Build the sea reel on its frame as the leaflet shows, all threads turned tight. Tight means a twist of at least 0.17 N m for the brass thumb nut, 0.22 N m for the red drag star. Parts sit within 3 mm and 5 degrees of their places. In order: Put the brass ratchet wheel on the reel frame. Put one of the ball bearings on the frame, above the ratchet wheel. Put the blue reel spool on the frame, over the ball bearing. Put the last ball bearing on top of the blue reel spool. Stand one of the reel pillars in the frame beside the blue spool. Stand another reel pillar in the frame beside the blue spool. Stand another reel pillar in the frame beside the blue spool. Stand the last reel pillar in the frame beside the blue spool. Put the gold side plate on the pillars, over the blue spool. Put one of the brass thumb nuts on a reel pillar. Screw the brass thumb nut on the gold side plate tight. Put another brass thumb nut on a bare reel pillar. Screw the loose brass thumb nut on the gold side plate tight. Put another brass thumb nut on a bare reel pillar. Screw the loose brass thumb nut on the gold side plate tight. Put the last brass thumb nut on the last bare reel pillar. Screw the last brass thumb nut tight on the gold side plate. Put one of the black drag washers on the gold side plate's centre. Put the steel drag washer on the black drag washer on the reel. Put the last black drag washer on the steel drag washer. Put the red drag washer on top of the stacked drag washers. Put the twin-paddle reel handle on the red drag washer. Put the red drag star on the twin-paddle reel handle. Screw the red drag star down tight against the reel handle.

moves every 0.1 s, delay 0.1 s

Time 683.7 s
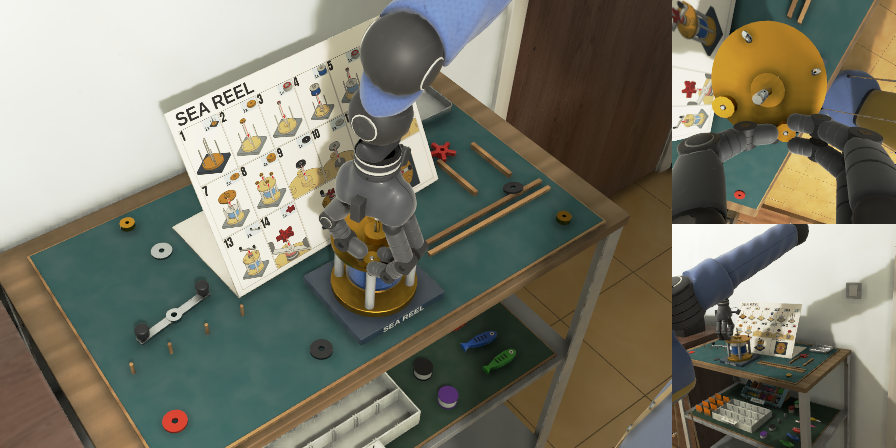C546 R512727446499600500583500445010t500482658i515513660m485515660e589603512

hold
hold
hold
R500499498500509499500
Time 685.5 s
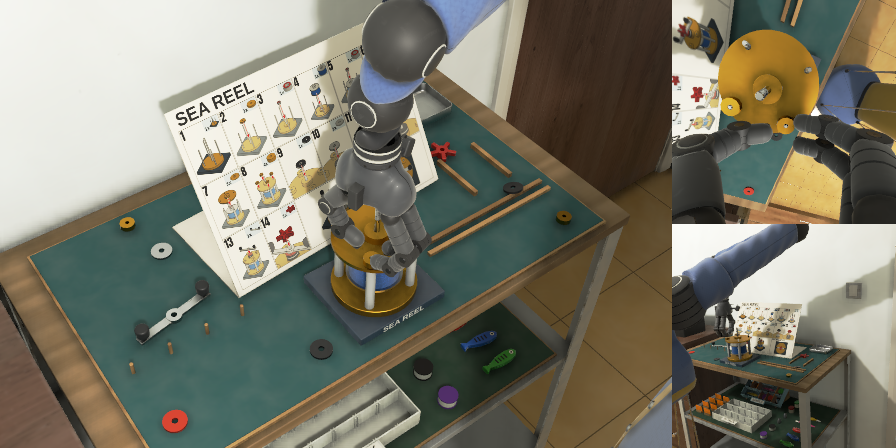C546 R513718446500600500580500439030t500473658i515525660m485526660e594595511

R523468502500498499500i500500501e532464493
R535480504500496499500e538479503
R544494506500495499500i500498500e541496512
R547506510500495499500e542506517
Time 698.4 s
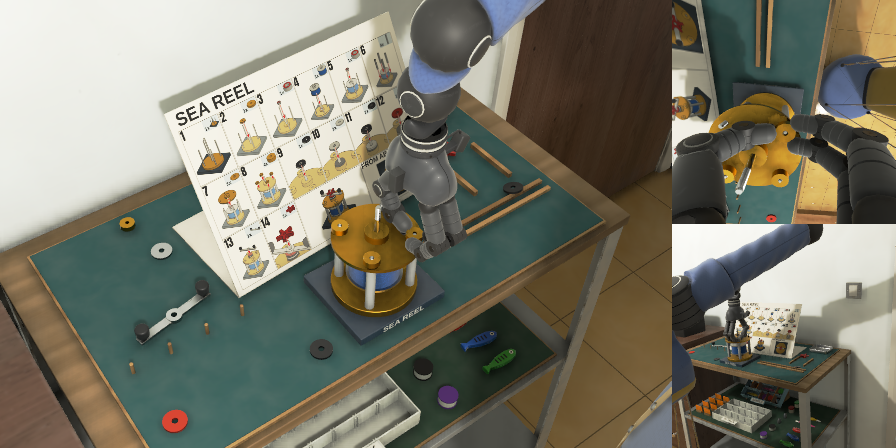C546 R528727457500600500561500421014t500480658i515517660m485515660e607603519

hold
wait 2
R500499499500515500500
R500499499500530500500
R500499499500536500500e503507504
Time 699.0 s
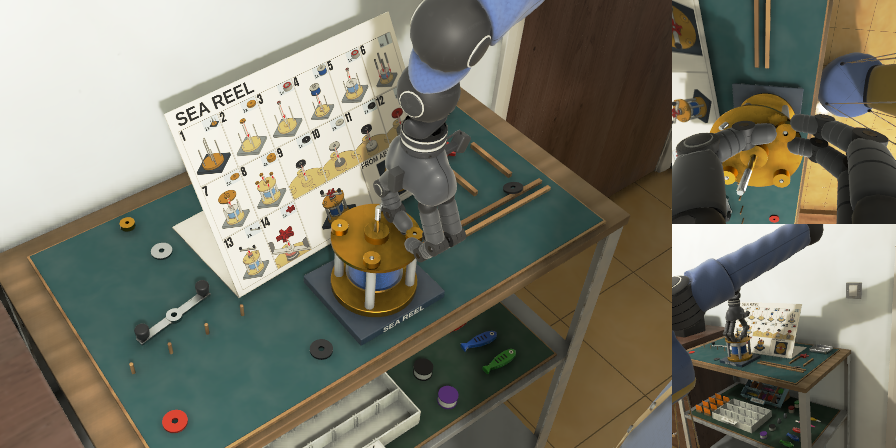C546 R528727458500600500549500413014t500480658i515517660m485515660e607605520

R501500499500537500500
R501500499500537500500e503495499
R500500499500534500500e501485494
R500499499500522500500
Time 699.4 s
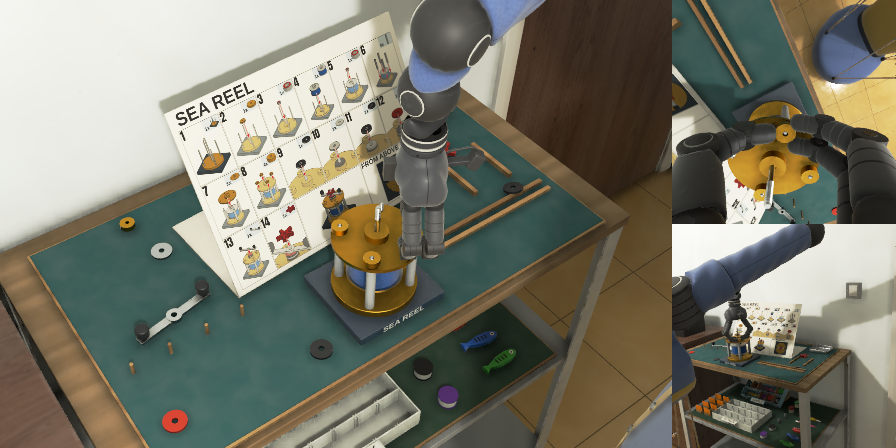C546 R528727458501600500496500400013t500480658i515517660m485515660e607602519

hold
hold
hold
R500496498t500502499i500497499m500498500
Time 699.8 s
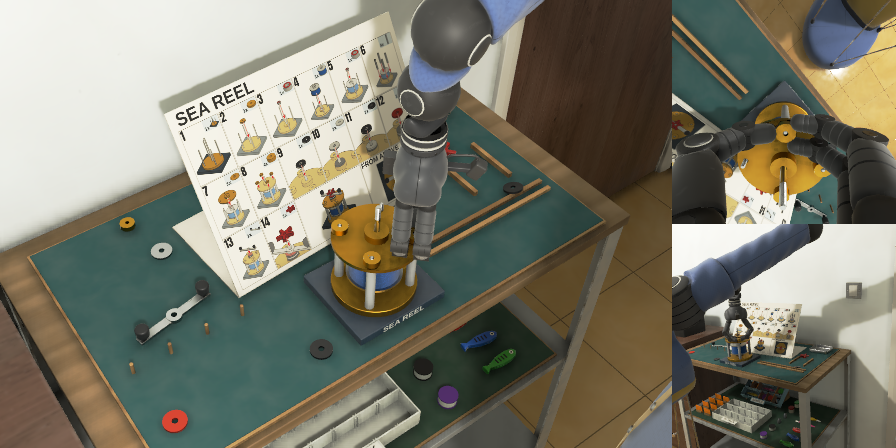C546 R528727458501600500483500401014t500480658i515517660m485515660e608601519

R500492498t500499500i500499500m500499500
R497487497t500499500i500501500m500501500
R494483494t500498499i500503499m500503499e499490495
R492487491t500496500i500504499m500505500e494491494
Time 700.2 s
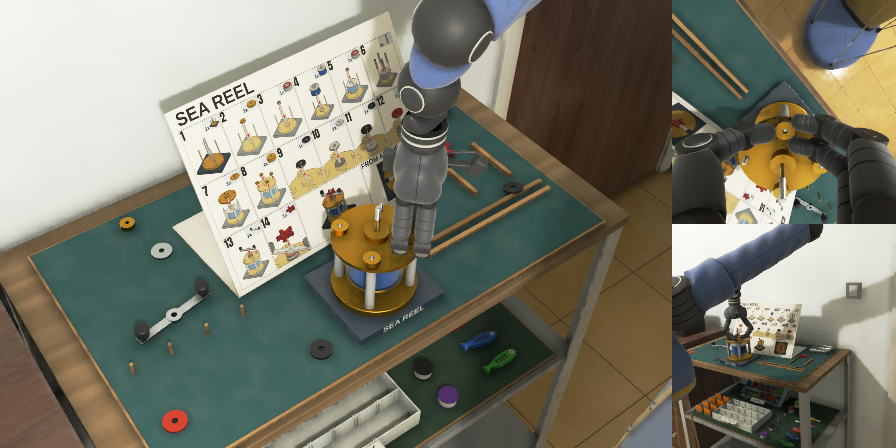C546 R527723457500600500484500401015t500479659i515517660m485516660e608599517

R489494488t500490501i500511500m500512500
R487499483t500485503i500518504m500519504
R488500479t500484511i500524517m500525517
R502499485t500483517i500515516m500516516
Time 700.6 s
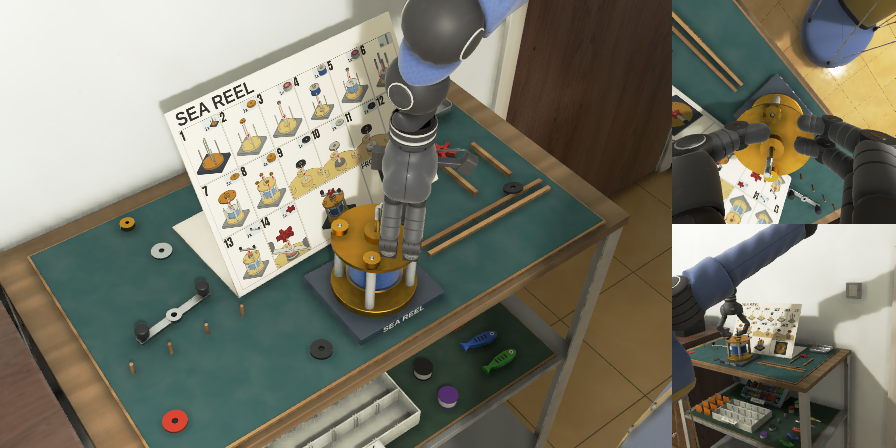C546 R522721452501600500484500401042t500466661i515531663m485531663e600597514

R518499495i500507510m500507510
R525499496500500501500t500494507i500503504m500504504e519500506
R523501490t500497503m500503502
R513502482t500503499
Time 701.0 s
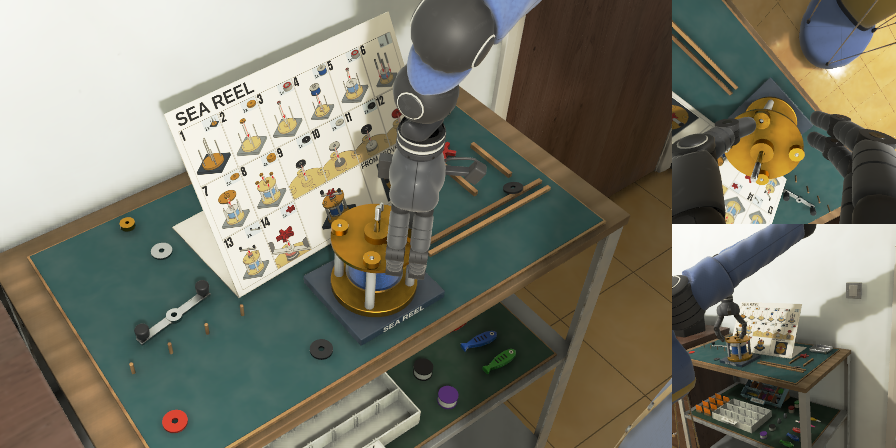C546 R529721449500600501484501401074t500449677i515545677m485545677e604596515

R503502478t500507497
R495501475t500509497
R488500474t500510498
R479500484t500508499e481501493
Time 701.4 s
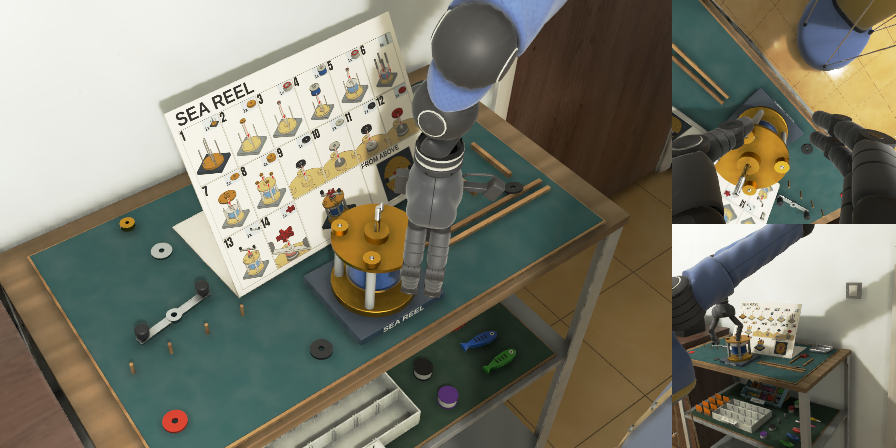C546 R530721441500600501483501401072t500452675i515546678m485547678e597596512

R475499498t500501501
R481499513t500497502
R491499522t500496502
R501499523t500497501
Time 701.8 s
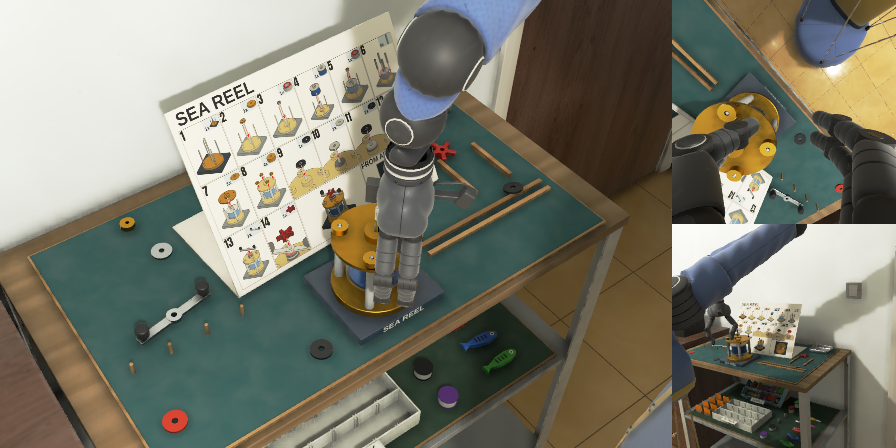C546 R521722441501600500484500401069t500455675i515546678m485547678e593596511

R508498519
R515499512t500496501e520500508
R520500505
R521500496t500498501
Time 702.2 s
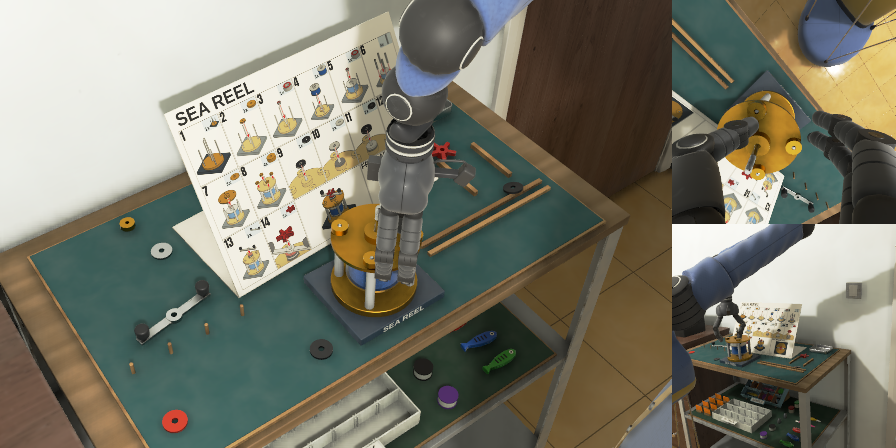C546 R524721450500600500485500401073t500451676i515546678m485547678e603596515

R518500488
R511500481
R504500477t500504500
R496500474t500507499
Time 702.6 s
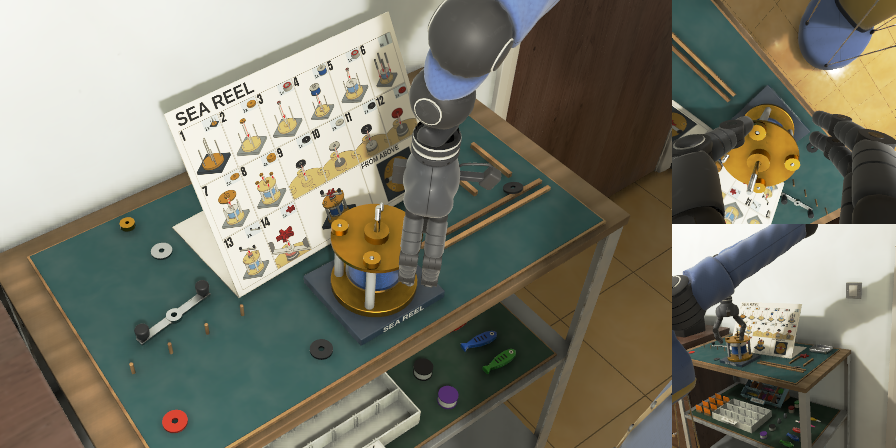C546 R531721446500600500484500401078t500445677i515546678m485547678e602596514

R489500473t500509499e478499491
R478501483t500509499e479501492
R473500497t500506500e486504496
R481499512t500500501e501505502
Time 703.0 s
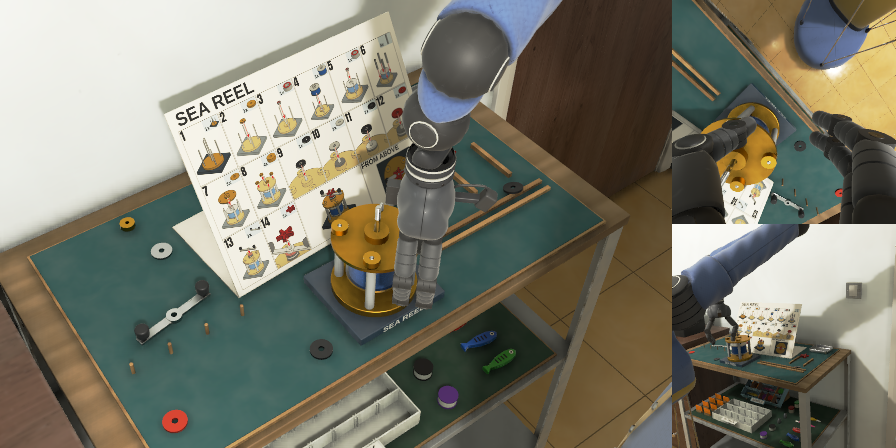C546 R524722438500600501483501401070t500454676i515546678m485547678e592595510

R492499521t500498500
R502498523
R507498519
R514499512t500496501
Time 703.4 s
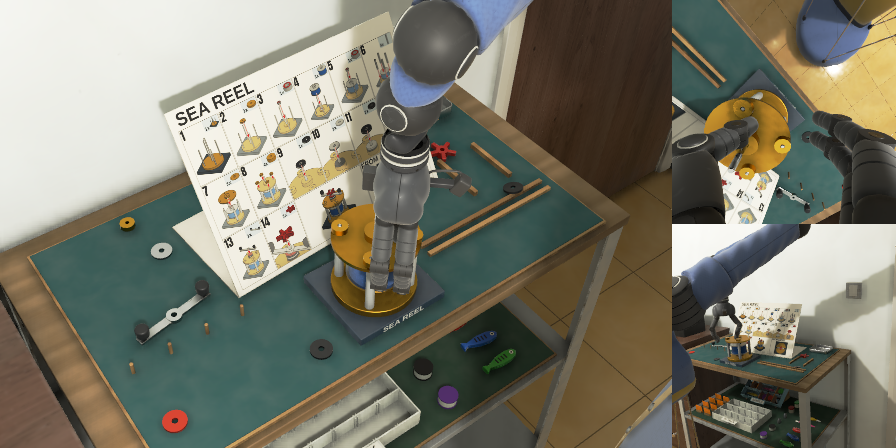C546 R521721447500600499484499401068t500456676i515546678m485547678e599597514

R519500505t500495501
R522501496t500496501
R519501488e506499502
R512500481t500502500
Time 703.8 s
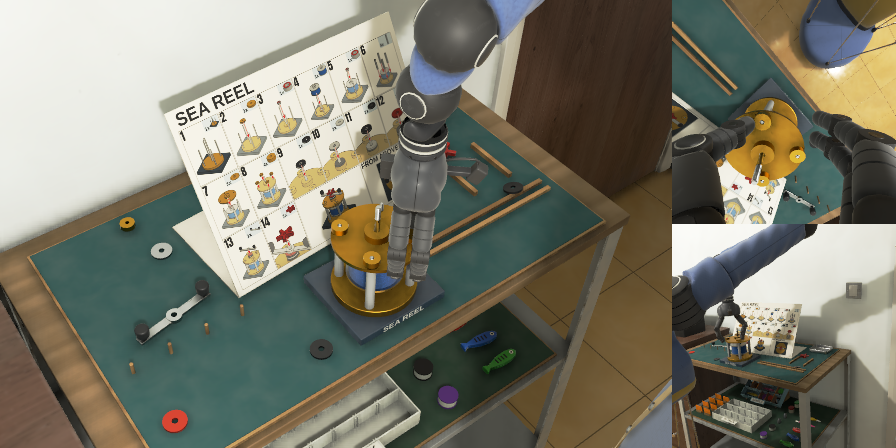C546 R529722449500600500484500401076t500448677i515546678m485547678e604596515

R504500477t500504500
R496500474t500506500
R488500474t500508499
R478501483t500509499
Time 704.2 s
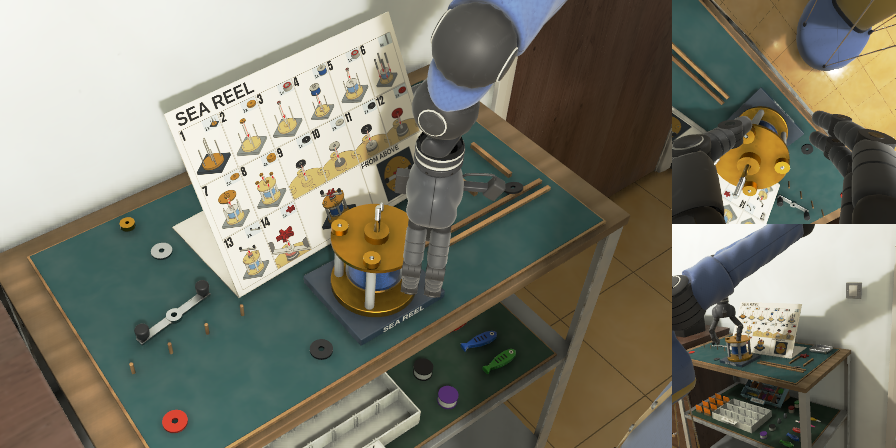C546 R530721441500600501483501401076t500448677i515546678m485547678e597595512

R473500497e486503495
R481499512t500501500e500502500
R492498521t500498500
R501498522
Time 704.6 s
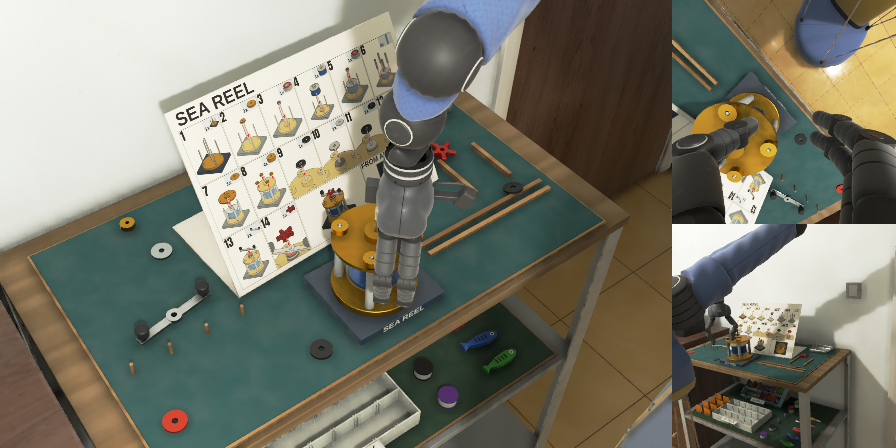C546 R521722441501600500484500401069t500455676i515546678m485547678e593596511

R507499519
R514500513t500497501
R519500505t500496501
R521500496t500497501
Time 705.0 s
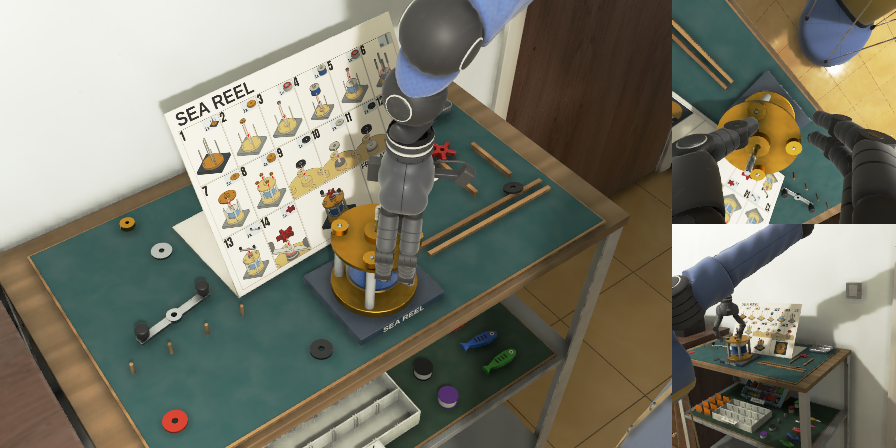C546 R524722450500600500484500401072t500452676i515546678m485547678e603597515

R518501489e507500502
R512500482
R505500477t500504500
R497500473
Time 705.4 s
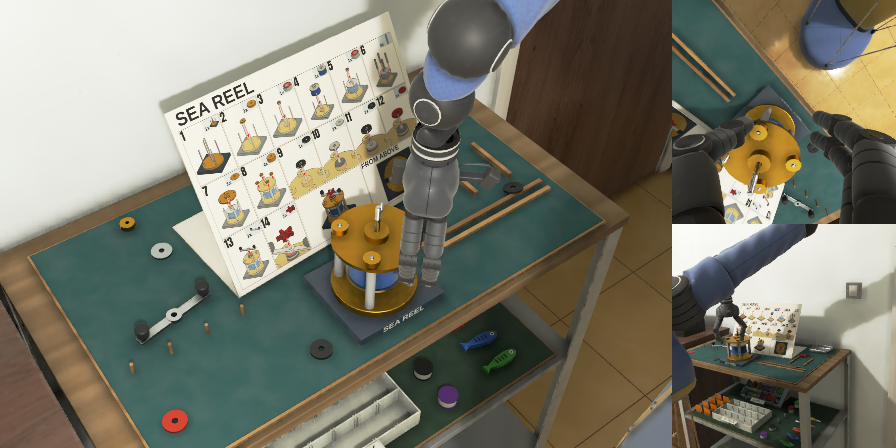C546 R530722447500600500484500401077t500447677i515546678m485547678e604596515

R488500473t500508500
R478500482t500508500
R472500495t500506500e484502494
R482500500t500501500
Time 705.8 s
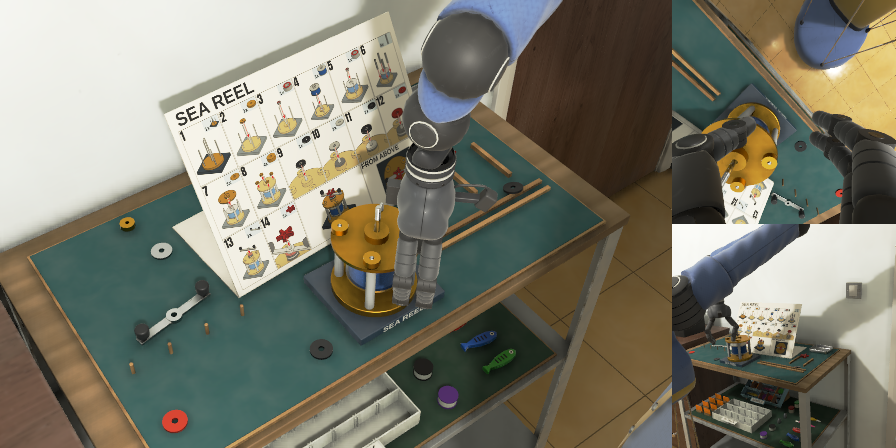C546 R525722438500600500483501401071t500453677i515546678m485547678e592596510

Rt500498500
hold
R501498498
R500498498t500504494i500496494m500496494
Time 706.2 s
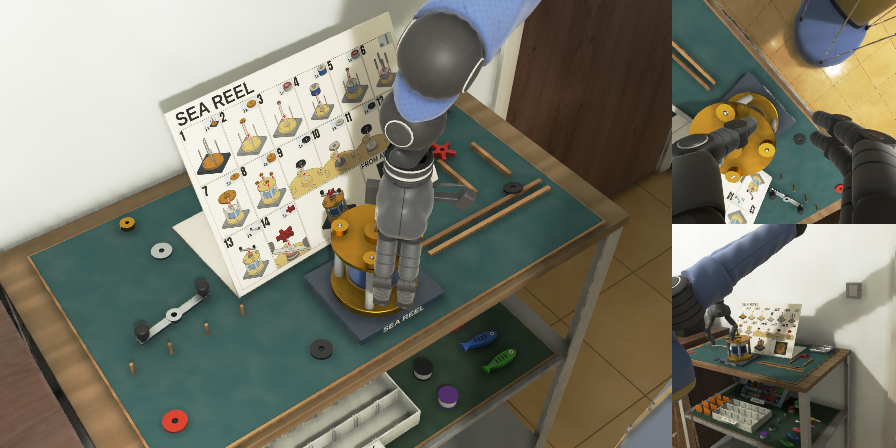C546 R522722439500600500484500401071t500452677i515546678m485547678e592595510

R500496500t500509488i500488482m500488482
R502494504t500511483i500489483m500489483
R505494513t500510487i500490489m500490489
R508495521t500507493i500490497m500490497
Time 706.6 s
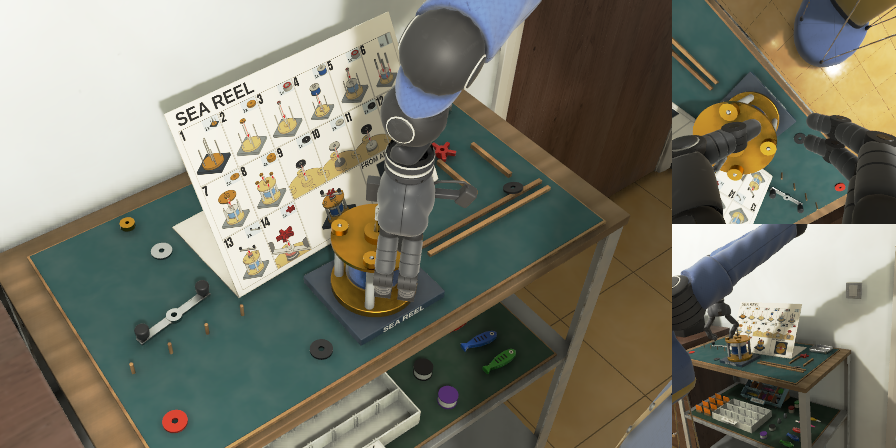C546 R522721441500600500484500401048t500463663i515534662m485534662e596595511

R510498526500497500500i500489499m500490499
R510502528500494500500t500503500i500495500m500494500e527505512
R509506526501489500500t500505500i500495500m500495500
R507507521501484500500t500506500
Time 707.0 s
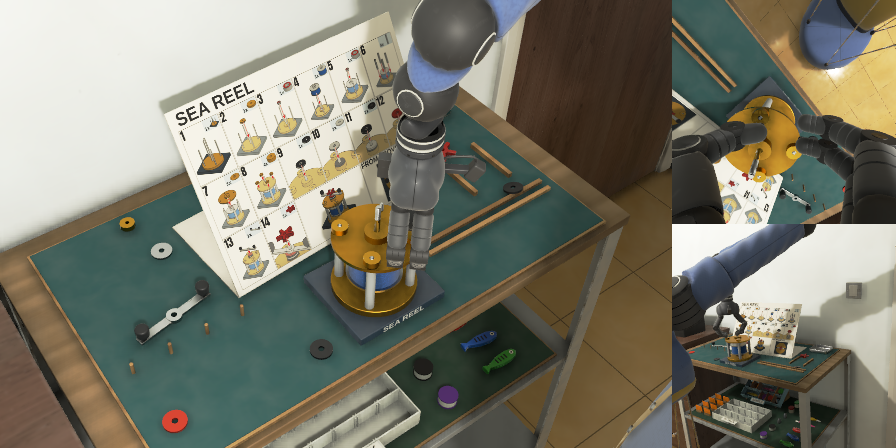C546 R526721452500600499490499400033t500469659i515525660m485525660e606596516

R504508512501480500500t500505500m500497500
R501509504501477500500t500504500
R500507500501475500500t500499500e498502500
R500505499500474500500t500501499i500498499m500498499e498500498
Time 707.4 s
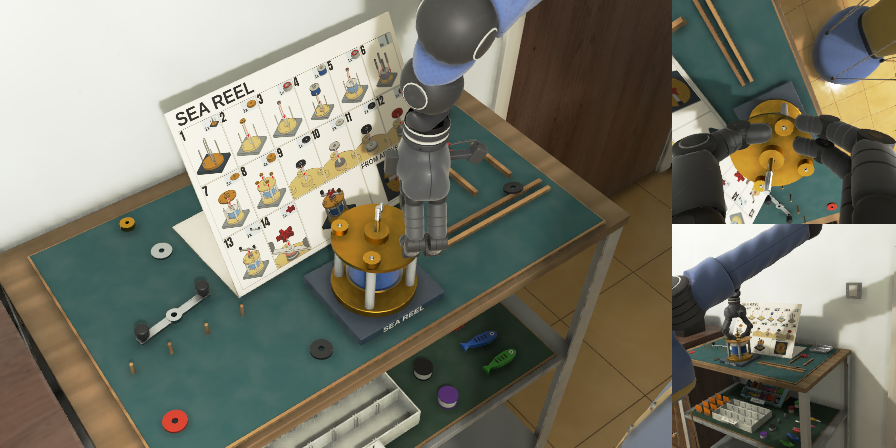C546 R528725457500600500521500402024t500475659i515522660m485522660e608598517

R500503498500475500500i500499500m500499500
R500503498500476500500t500503499i500498499m500498499
R500501498501478500500t500502500i500501500m500501500
R499500498501482500500
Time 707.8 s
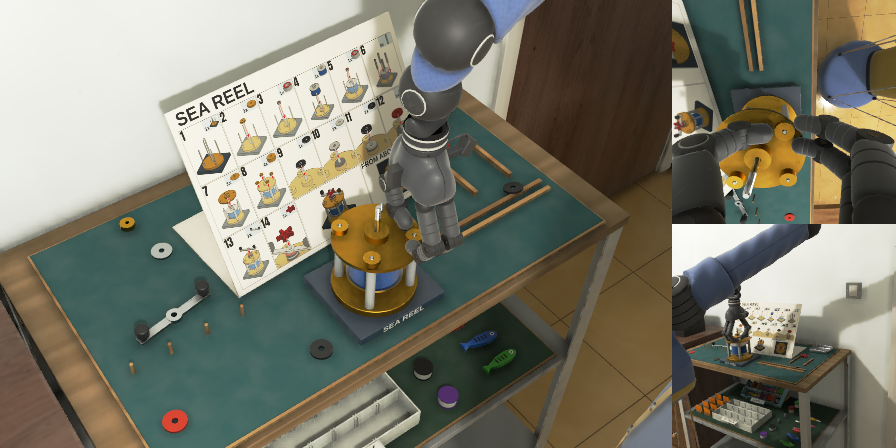C546 R528727457500600500555500417021t500476658i515520660m485520660e607598517

R499499498500487500500
R500499499500492500500
R501499499500496500500
hold
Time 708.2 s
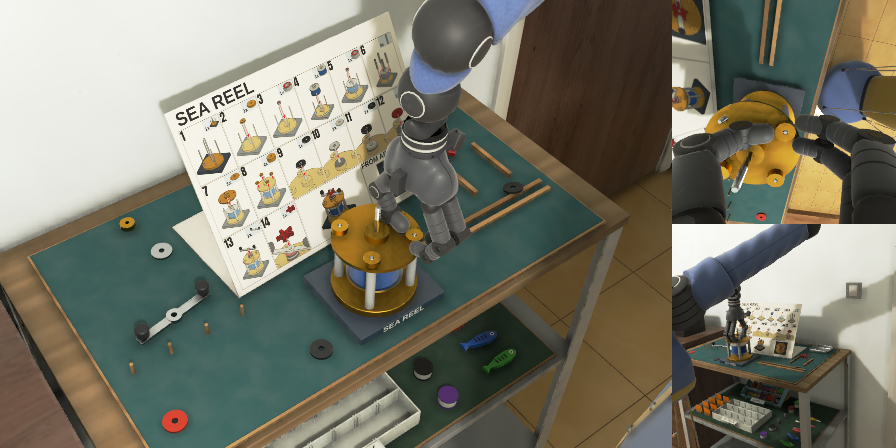C546 R528727457500600500569500428022t500477658i515522660m485521660e607598517

hold
hold
Rt500505500i500495500m500495500
R500500498
Rt500501500
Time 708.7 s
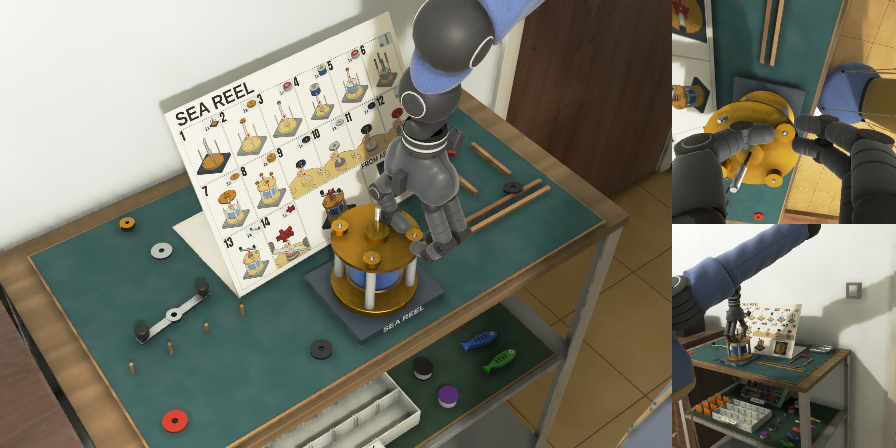C546 R528727457500600500569500428016t500479658i515519660m485518660e607598517

Rt500498500i500499500m500495500
Ri500501500m500495500
Ri500499500m500501500
Rt500507497i500495498m500497498
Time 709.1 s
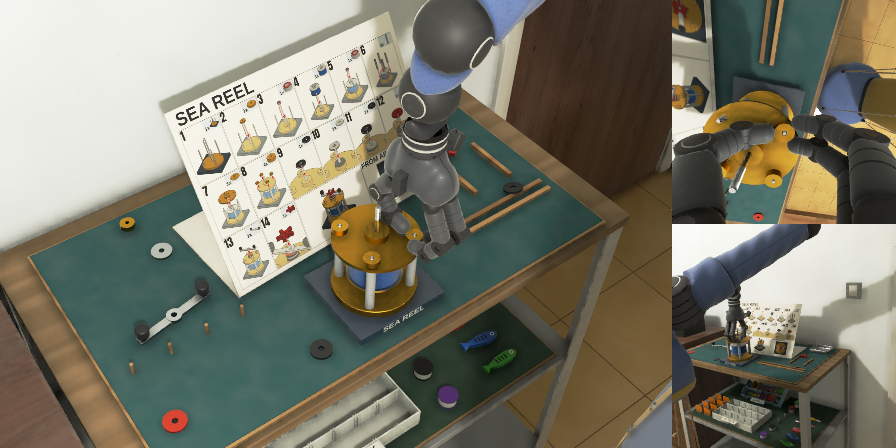C546 R528727457500600500569500428017t500477658i515518660m485515660e607598517

R499499499500502500500t500512495i500491496m500493496e501499500
R500499499500514500500t500508496i500494497m500495497e501500500
R501498499500526500500t500507497i500494497m500494497
R501498499500532500500t500508496i500492497m500493497
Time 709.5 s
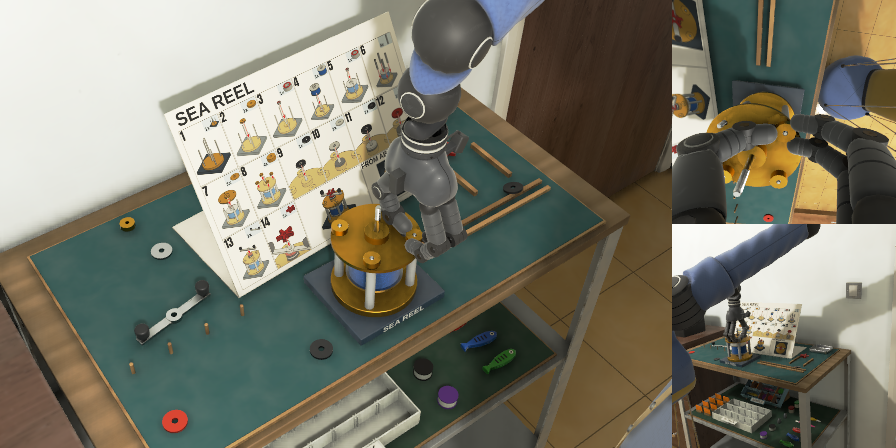C546 R528727457500600500554500416013t500480658i515516659m485515659e607598517

R501499498500534500500t500510495i500491496m500492496
R500499498500534500500t500512493i500491495m500491495e502505503
R500498498500533500500t500513493i500490495m500490495
R501498498500533500500t500514492i500489494m500490494
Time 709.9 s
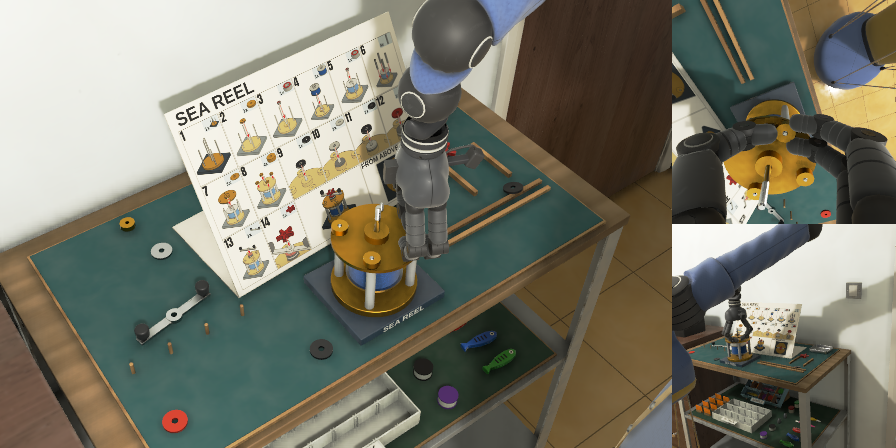C546 R528727458500600500507500400011t500481657i515515659m485514659e607600518

R501498498500532500500t500516492i500487494m500488494e503505503
R500498498500520500500
hold
hold
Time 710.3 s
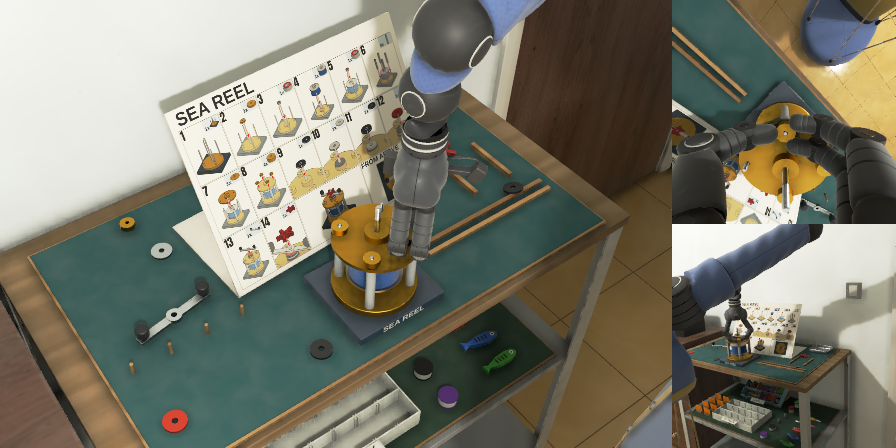C546 R528727458500600500477500403010t500481658i515515659m485514659e608601518

R500499497500513500500
R500499497500526500500
R500499497500531500500e502505503
R500499497501530500500
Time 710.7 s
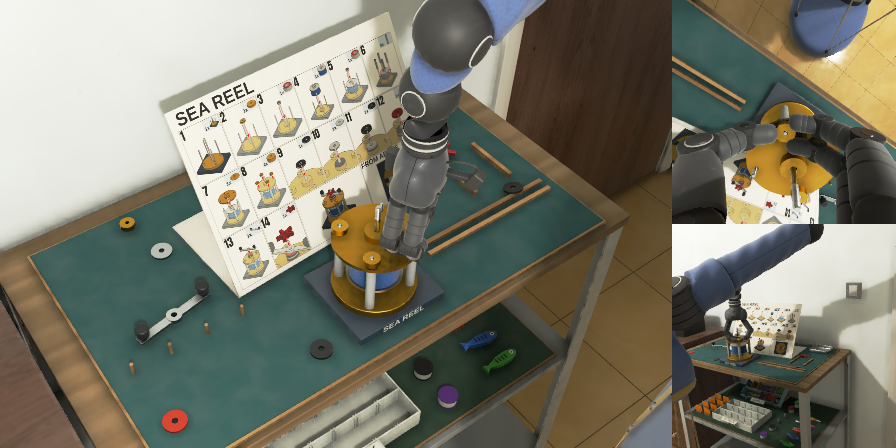C546 R528727458500600500449500414010t500481658i515515659m485514659e608602519

R500498497501519500500
R500498497500507500500
hold
hold
